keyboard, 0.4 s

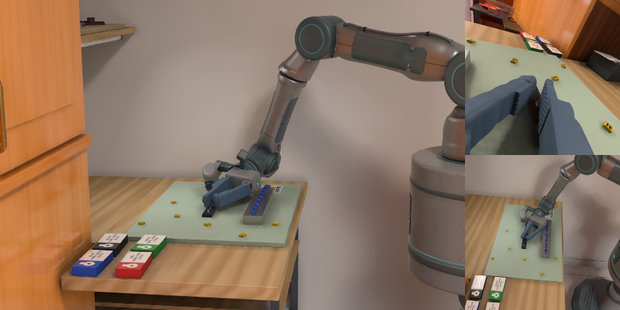R -62 497 1828, -55 22 -80, -83 -5 56, 11. Base. Camera 536, 0 21 98, 100 1 0

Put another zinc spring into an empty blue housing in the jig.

> f1 x3
